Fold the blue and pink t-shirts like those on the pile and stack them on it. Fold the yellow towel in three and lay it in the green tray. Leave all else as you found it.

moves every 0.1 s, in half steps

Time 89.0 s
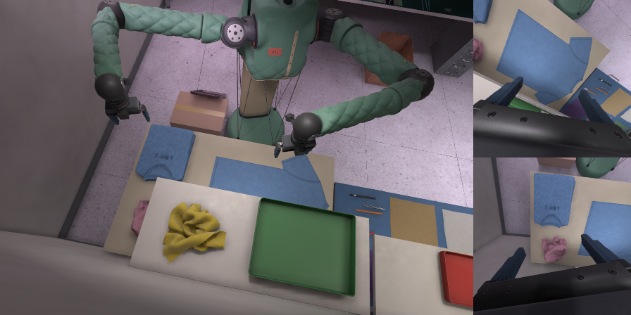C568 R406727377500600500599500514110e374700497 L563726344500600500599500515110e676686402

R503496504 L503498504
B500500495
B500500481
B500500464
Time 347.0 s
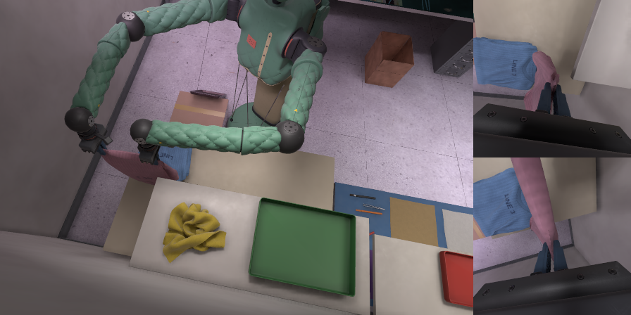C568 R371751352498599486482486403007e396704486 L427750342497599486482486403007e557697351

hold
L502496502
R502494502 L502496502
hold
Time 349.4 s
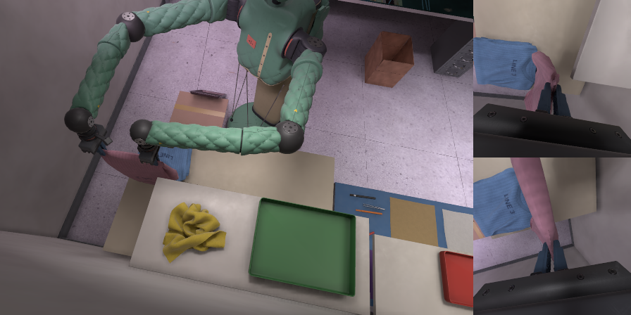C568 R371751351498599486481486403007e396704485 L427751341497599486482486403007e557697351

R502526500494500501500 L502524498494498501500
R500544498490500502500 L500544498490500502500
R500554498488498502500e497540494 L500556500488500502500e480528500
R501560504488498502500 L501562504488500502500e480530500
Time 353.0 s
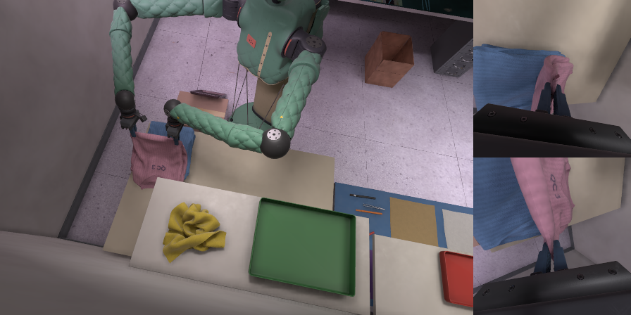C568 R380799397494593465483464408007e373726542 L436799387494593465482465408007e548712352

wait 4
R506496509 L506496509498498500500
R507496519498500500500e499504506 L507498519
R510500533496500501500e498506521 L508500533496500501500
R509502541496500501500e498506525 L509502541
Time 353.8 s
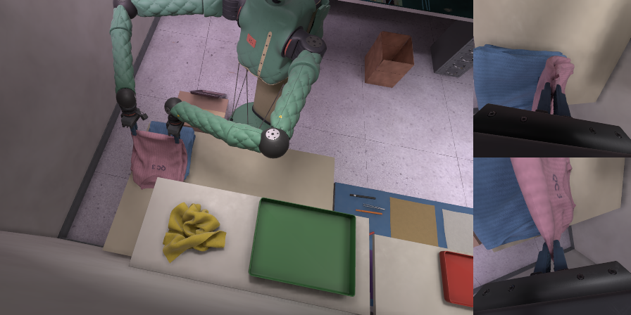C568 R380799401494593464483463409007e373725546 L436799390494593464483463409007e547712352

R510508547496500501500 L512508547496500501500e473508511
R510506543 L512508543496500501500
R511510541498500500500 L512510543496500501500
R513516540498500500500 L511516541
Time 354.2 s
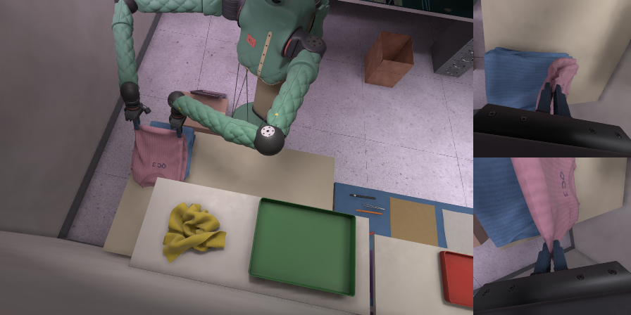C568 R382802410493592462483461409007e372726555 L438802399493592461483461410007e543712354

R511520539496500501500 L511520539498500502500
R511522539 L510524537496500503500
R508526535498500500500 L508526535
R508528533498500500500 L508530533
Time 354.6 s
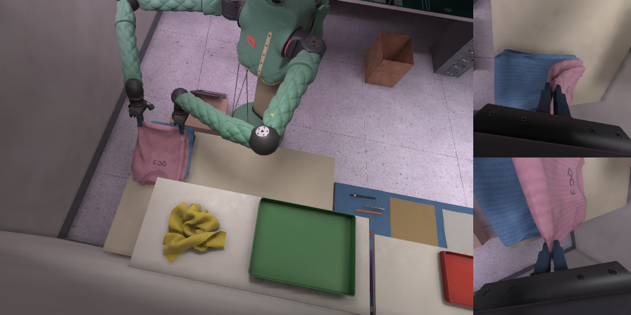C568 R383807417493591460483459410007e372729562 L439807407492591460483459410007e538715356

R509532529 L509532529498500500500e472522513
R511532527498500500500 L509532527
R508528521 L508526521498500500500
R505518515 L505518515
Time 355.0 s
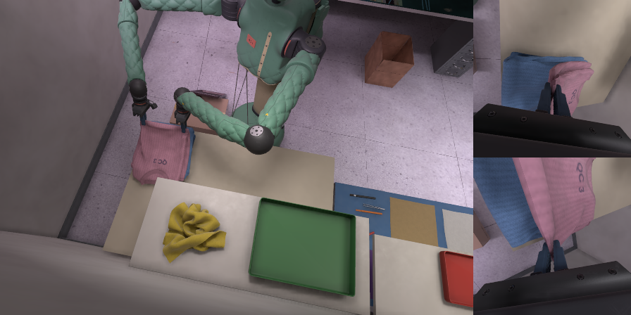C568 R384814423493591459483458411007e373732567 L440814412492591459483458411007e534719358

L505510507
R505500503
hold
R502496500498500502500
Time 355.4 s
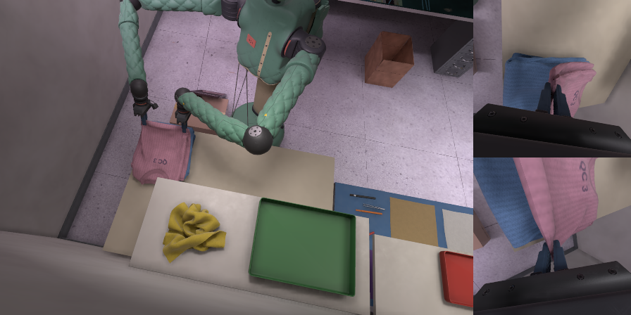C568 R385815424493591459483458411007e373733568 L441815413492591459483458411007e534720358

hold
hold
hold
R504496501
hold
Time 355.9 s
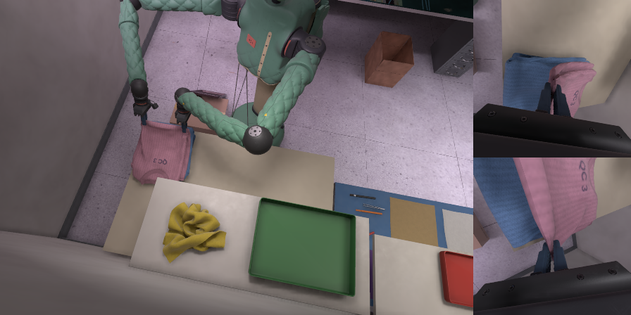C568 R385815424492591458483458411007e373733568 L441815413492591459483458411007e533720358

hold
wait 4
R503502508 L504502510498500500500
R505508517498500500500 L505508517496500501500
R507516529496500501500e502510514 L507516529
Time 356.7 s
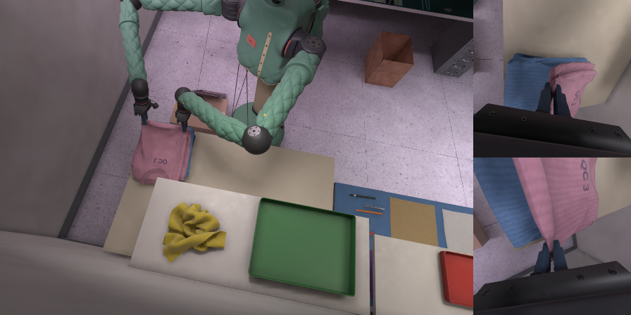C568 R385817425492590458483457411007e373734570 L441816415492590458483457411007e532720359

R508520535496500501500e503510518 L508520535496500503500
R508526533496500501500 L508526535494500503500
R508532533496500501500 L508532533494500501500
R507534529494498501500 L507536529496500501500
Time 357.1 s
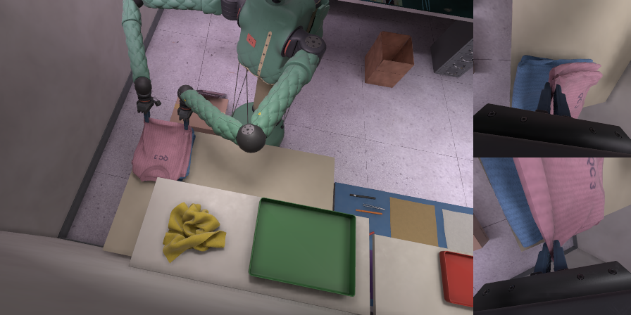C568 R386822432492589455483455412007e374736577 L442822422491589455483454413007e527724362

R506534525494498501500 L506536525496498501500
R508538521496500501500 L506538521496500501500
R507540519496500501500 L505540519496500501500e473530519
R507542515496500501500 L505542515496500503500e475530519
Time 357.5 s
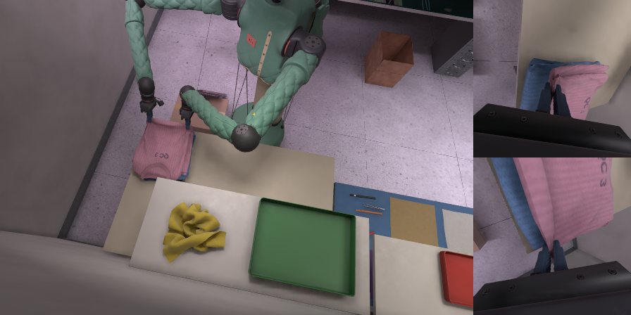C568 R387831437492588452484452414008e375740581 L443831426492588453484452414007e522730365

R504540513 L506542513496500503500
R503532508498500500500 L506532509
R505524505 L503522504498500500500
R504512501498500502500 L502512502
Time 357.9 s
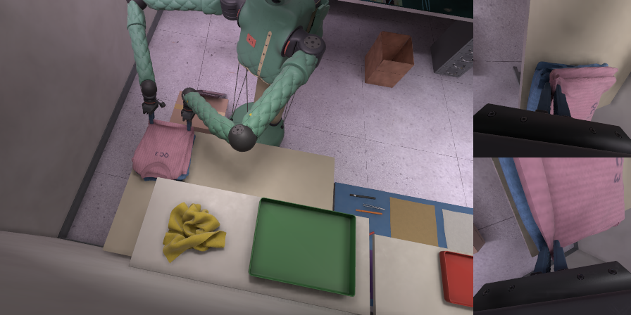C568 R387838439492587451484450415008e375743582 L443838428491587451484450415007e519735367

R504502501
hold
hold
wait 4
R502494502500500500525 L504494501500500500525
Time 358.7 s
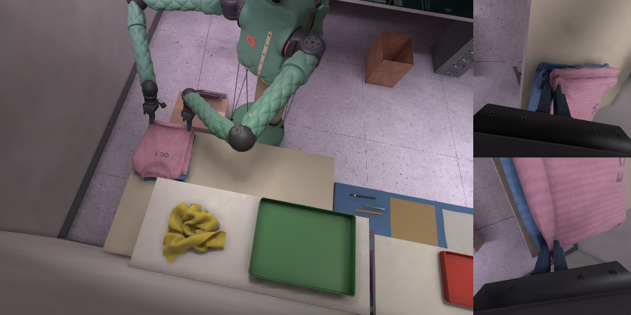C568 R387839439491587451484450415008e375744582 L443839428491587451484450415007e519735367

R503492504 L505492503
R503490508e499494492 L503490508
R506488509 L504488510
R506486509502500500500 L504486510
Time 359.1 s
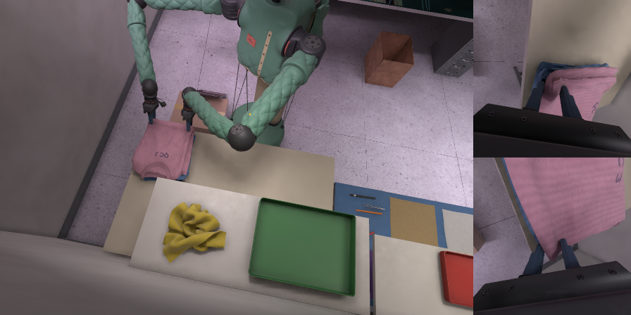C568 R387838440491587451484450415033e375742583 L443837429491587451484450415032e519735367

R504486510 L506488509502500500500
R503486508 L506488509
R503486508 L503488508
R505488505502500500500 L503488506
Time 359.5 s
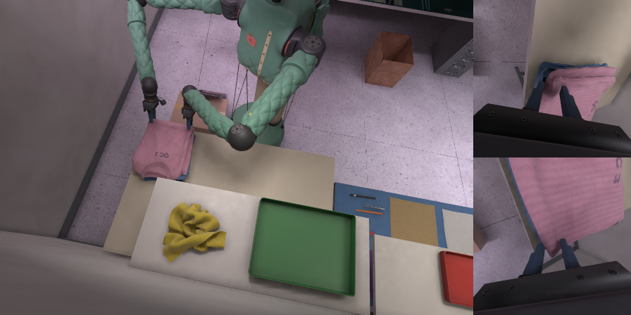C568 R387836441491587452484451414033e376741585 L444835431491587452484451414032e518734367

R505488505 L503488506502500500500
R506480511504500499500 L504480511504500499500
R505466517508500499500 L505466515508500499500
R507444515514500498500 L506444513514500498500e514478489
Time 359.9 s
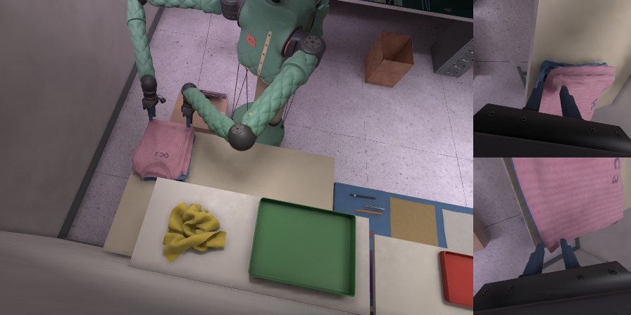C568 R388832444492589454484453413033e376739586 L444832433492589454483453413032e519733367

R507428507520500497500 L507428507520500497500e529468479
R507422493524500496500e489460459 L507422493522500496500
R507420481524500496500e488458441 L507422483524500496500
R505422473522500496500 L506424475522500496500
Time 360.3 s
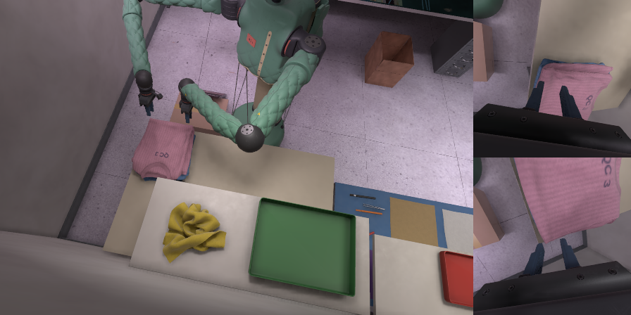C568 R389817443494594467483467407033e374731581 L445817432494594468482467407032e528725361

R505426471522500496500 L505428473520500497500
R505424469518500497500 L503424469518500497500
R504424465516500497500 L504424465516500497500
R504426463516500497500 L506428462516500497500
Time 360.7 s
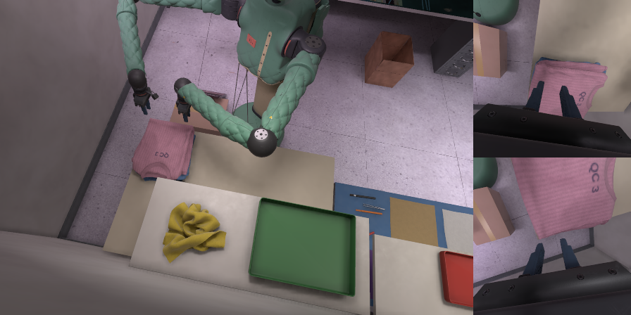C568 R389803437497598480482480404033e373724571 L445802426496598480482480404032e539720355

R507430458516500497500e496468421 L505432461516500497500
R506444464512500498500e500472429 L504446465512500498500
R503458473510500500500 L503460471508498499500e521490492
R502478487 L502478486
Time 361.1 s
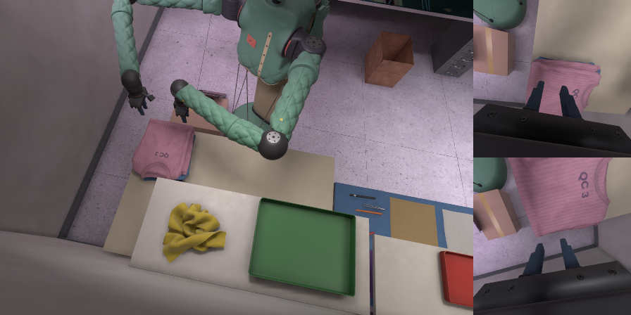C568 R389791429498599489482489402033e373718560 L446791419498599489482489402032e547716352

L502488498502500500500
hold
hold
hold
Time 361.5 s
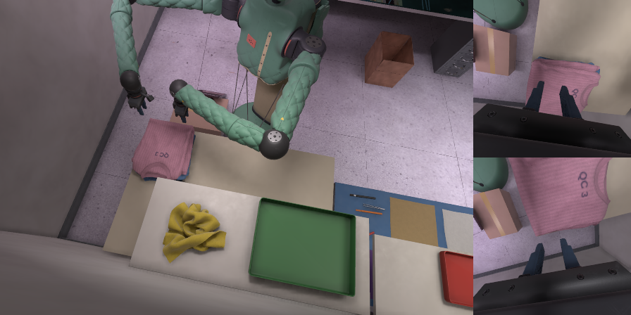C568 R389791429498599490481490402033e373717559 L445790418498599490482490402032e548715351

hold
R506496497 L506498497
L506500499
hold
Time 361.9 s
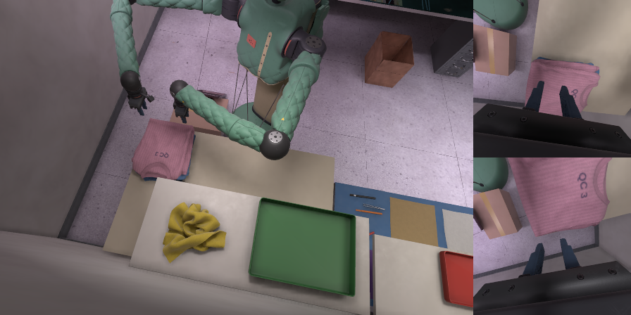C568 R390790428498599490482490402033e373717558 L446790418498599490482490402032e549716351

hold
hold
hold
B500500503
B500500513
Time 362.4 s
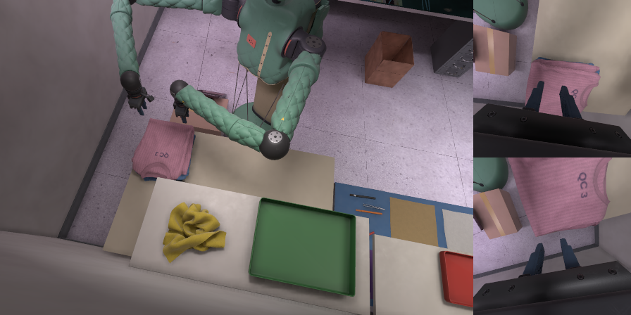C568 R390791428498599490482490402033e373717558 L446791418498599490482490402032e549716351

B500500528
B500500542
R506496497500500500500 B500500554
B500500564
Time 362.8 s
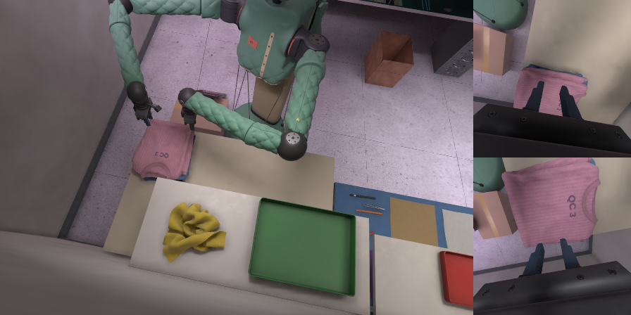C568 R402791409499599489492489401033e371717536 L459791405500599490493490401032e569716350

B500500573
B500500576
B500500580
L502496502 B500500576
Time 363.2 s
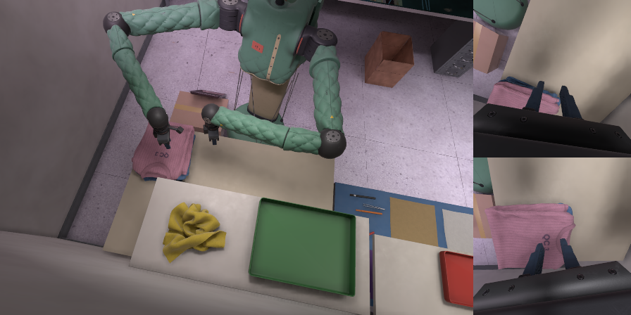C568 R431791377502599490514489402033e374717495 L488791386502599490514490402032e607716356

B500500569
B500500562
B500500551
B500501537
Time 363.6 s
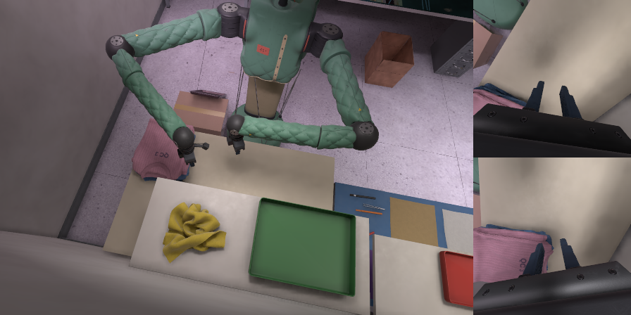C568 R460790357503599490531490405033e383717463 L515791374503599490531490405032e637716366

B500501521
hold
hold
hold
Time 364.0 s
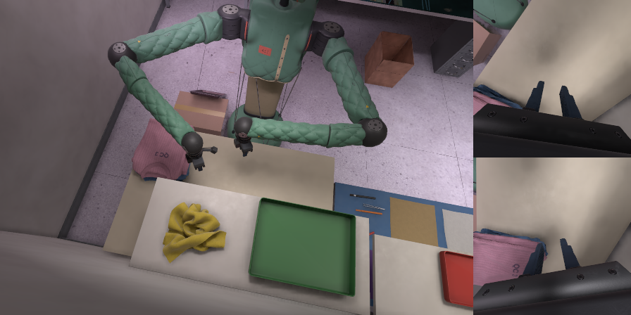C568 R467790353504599490534489407033e386717456 L521790373504599491535490407032e643716368

R503478504500508500512 L504478499500508500512
R505456505500516500500 L509456494498516500500
R505428507498526500500 L510428488498526500500
R503414508498534500500 L507414484498534500500
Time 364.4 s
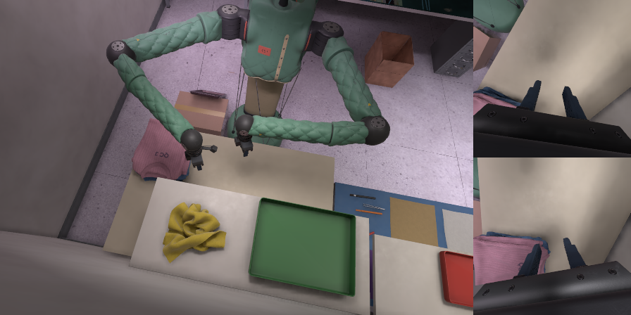C568 R467783353503599489525489404045e385714457 L521783371503599489525489404044e645712369

R501406506498540500500e506466497 L505408481498540500500e505462507
R501410504498540498500e507464495 L504412477498540498500e503464508
R501416504498538498500e509466494 L503416473498538498500e507466507
R500424502498538500500 L503422469498538500500
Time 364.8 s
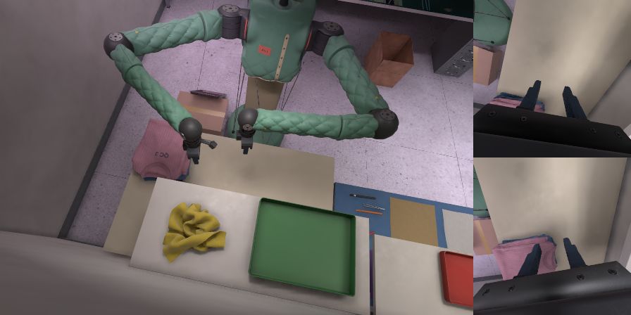C568 R466765354501599487497487401045e385707459 L522765367500599488497488401044e648703371

R500426502498538500500 L502426467496538501500
R500430500498538498500 L500432467496538499500
R499434494493536497500 L498438466493536495500
R498436486487536494500 L497438462491536493500
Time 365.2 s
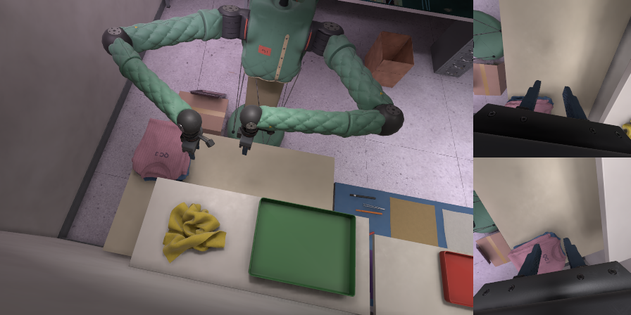C568 R466751354498599485470485406045e386701460 L521751359498599485470485406044e649698372

R494438475484536493500e507482495 L496440454487536494500e484474503
R491438463484536493500 L495440450487536494500
R491438449484534493500 L496442444486534492500
R490442441484534493500 L496446440486534492500
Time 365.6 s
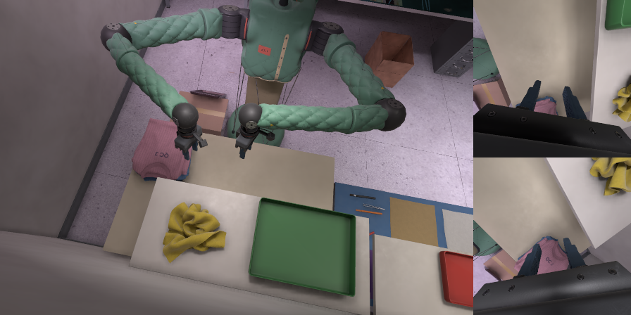C568 R464739346498597475446478419045e387697459 L520740349498597477446480418044e647692374

R486446433484534493500 L493448436487534494500
R486450429483534493500 L493454434487534494500e475490498
R485456425483534493500 L492458430486534492500e475490498
R484460422483536493500 L490464429486536492500e473496497
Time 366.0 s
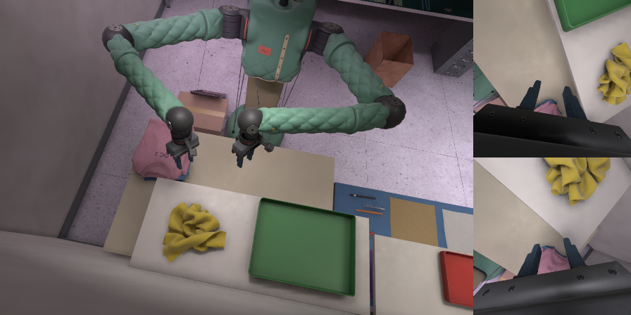C568 R460730331496594465427473437045e391694454 L518731334497595470427477436044e644688374

R487470423484534493500 L488472429487536494500e472510493
R487480423483534493500 L489482427487534494500e472512493
R488488419482534489500e534504451 L489490425486534490500e466512492
R488494419483532487500e534510451 L489494423484532489500e460510491
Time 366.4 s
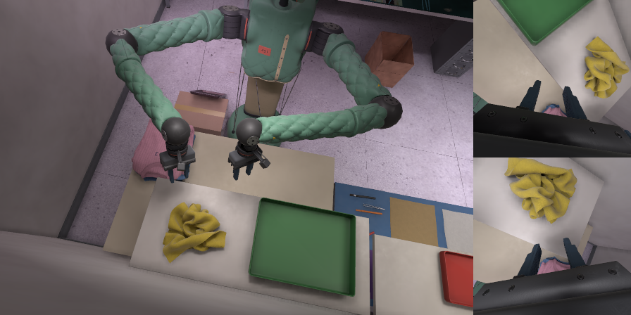C568 R457726314493590456412473460045e397692447 L515727319494593463412477458044e640688374

R488496417483530485500e537516447 L486496421483532487500e456512489
R486500411483532483500e541522442 L485498415483532485500e450514491
R487502405483530483500e548524437 L483502414483532485500e445518489
R487504401483530483500e553526432 L485502411483532487500e445522489
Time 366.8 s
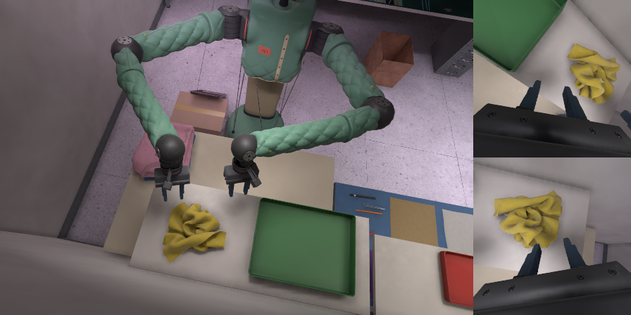C568 R453726295493585448403482483045e403694438 L511727301494589455403484482044e633688373

R486506397483530485500 L484506407485532486500e441526488
R486510395483530485500 L484508407485532486500e437528489
R488514397483530485500 L480512410485530486500e431532490
R486520399483528487500 L483512412484528489500e431536490
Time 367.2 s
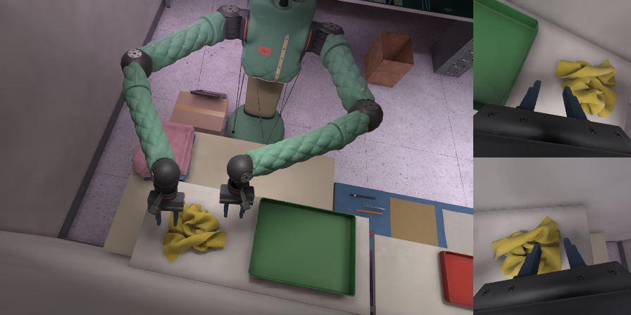C568 R450729273491580441400493506045e414698426 L507729281492585448400494506044e624691371

R490516419486522490500 L486512429486522490500
R494514444490516492500 L491508451491516493500
R499504472 L494502477493510497500
hold
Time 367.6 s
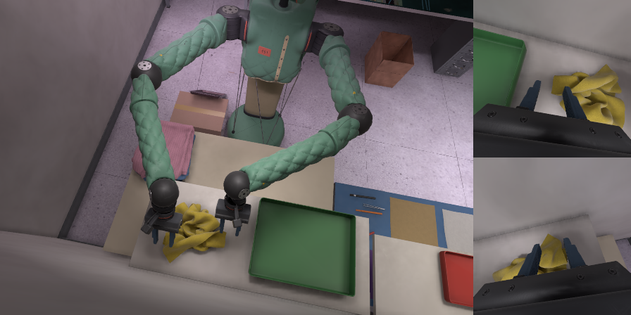C568 R448732260489577438402500519045e422701419 L504732269490582444402500518044e618694370

hold
R503496506498500500500
R502498502
hold
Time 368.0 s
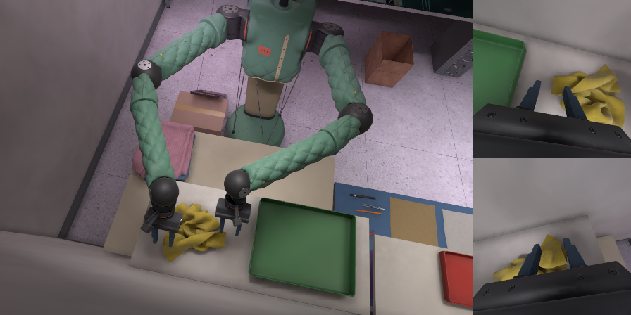C568 R447732260488577437402500519045e422701419 L504731270489582443402500519044e618694370

hold
hold
hold
R505494505
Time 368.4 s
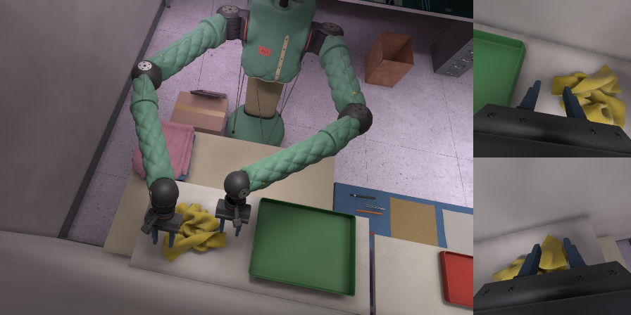C568 R448732260488577437402500519045e422701419 L504732269489582444402500519044e618694370

hold
hold
R504496501
hold
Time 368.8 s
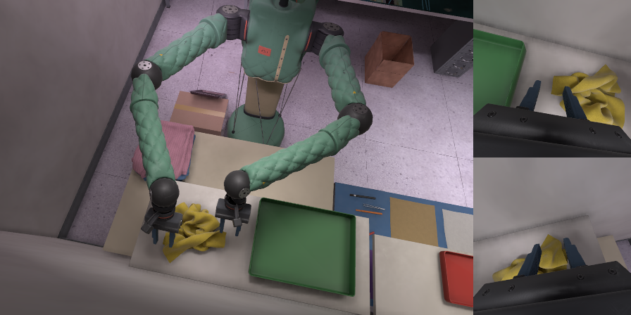C568 R448732260488577437402500519045e422701418 L504732270489582444402500519044e618694370

R506500499502500500497
R507508493504500499500
R509522484508500499500
R510534476510500500500
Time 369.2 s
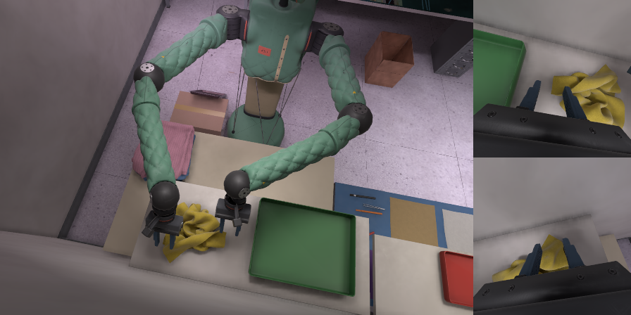C568 R448734258489578438402501518042e426703416 L504732270489582444402500519044e618694370

R511542472514500500500 L504498501
R509544472514500498500
R506546477514500498500
R500546480512500498500
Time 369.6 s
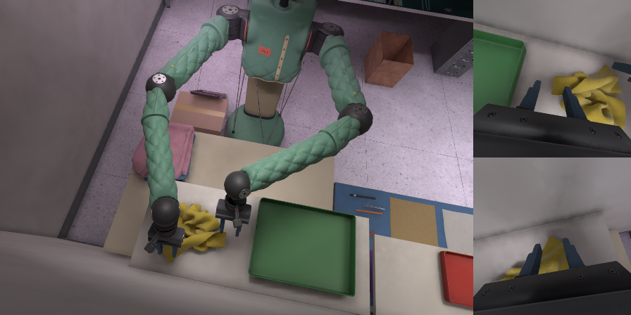C568 R449745251490585448402500518042e437707408 L504732269489582444402500519044e618694370

R501540484508500499500
R500532490
R502520498
R502510502
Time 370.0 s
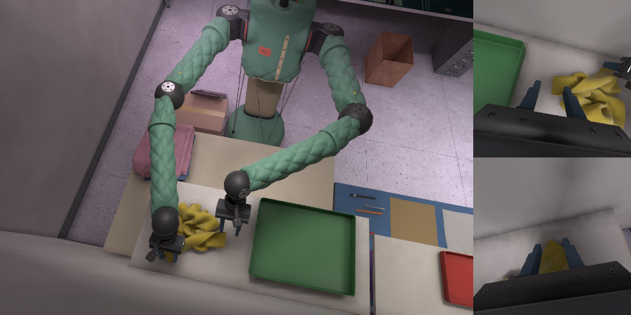C568 R449752248491587451402500518042e444712404 L504732269489582444402500519044e618694370

R503504504
R505506503
R503508504
R505510503
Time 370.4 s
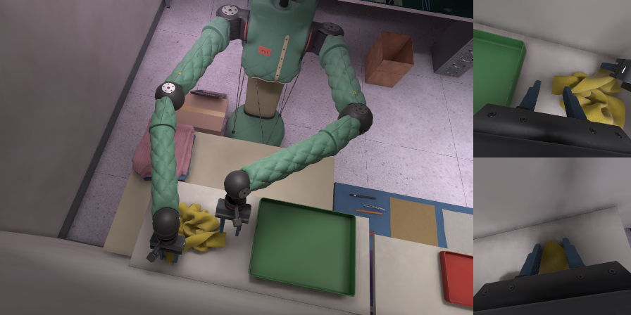C568 R449755248491587451402500518042e444713403 L504732270489582444402500519044e618694370

R503508504
R503506504
hold
R503502504502500500497
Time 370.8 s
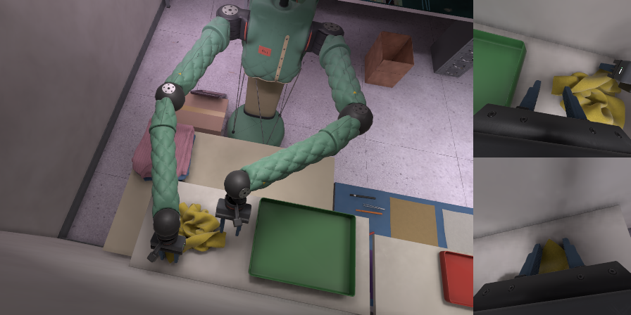C568 R449756248491586450402501518042e444714403 L504732270489582443402500519044e618694370

R503502504502500502496
R503502506500500502509
R503502506
hold
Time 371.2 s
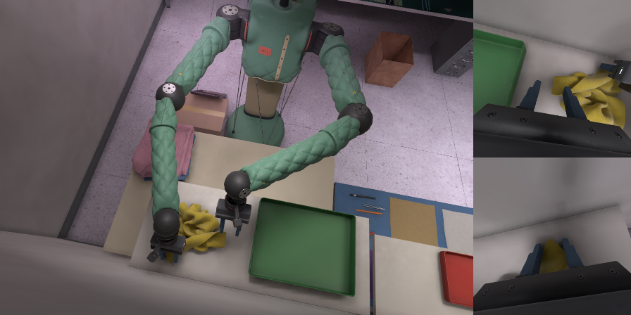C568 R449756248491586450402501518041e444714403 L504732269489582444402500519044e618694370

hold
hold
hold
R503502504502500502490
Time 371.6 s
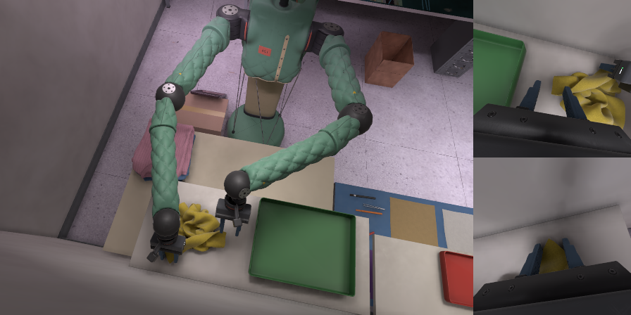C568 R449756248491586450402501518041e444714403 L504732269489582444402500519044e618694370

R503502504502500502490
R505502505500500502490
R503502506500500500490
R503502506500500500490
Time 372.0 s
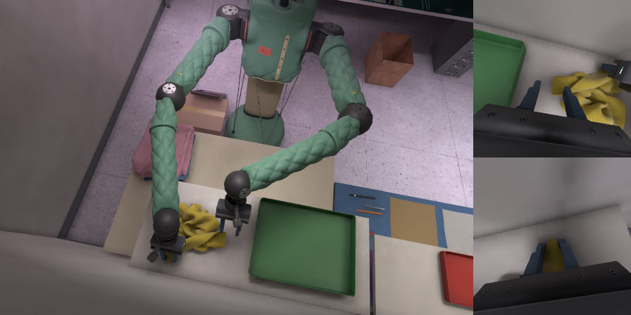C568 R449756247492587451402501518031e444714403 L504732269489582444402500519044e618694370

R503502506500500502490
R503502504500500502490
R501502504502500502490
R501502506502500502490
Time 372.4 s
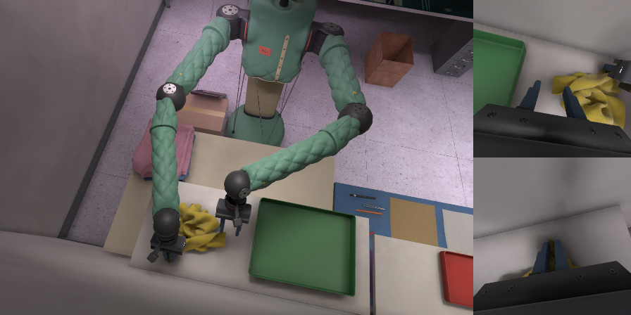C568 R449756247491587451402500518011e445714403 L504732270489582444402500519044e618694370

R503502506500500502494
R503502506500500500494
R503502506500500500495
hold
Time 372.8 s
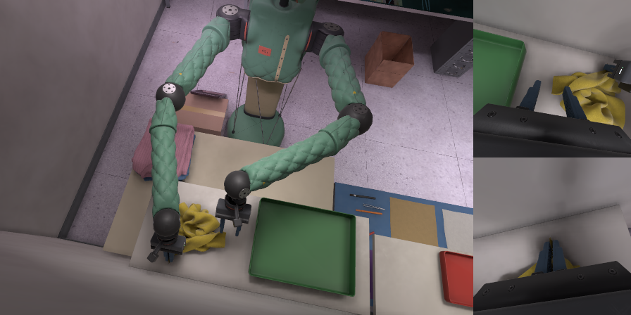C568 R449756248491586450402501518005e444714403 L504732269489582444402500519044e618694370

hold
hold
R501502504502500502490
hold
hold
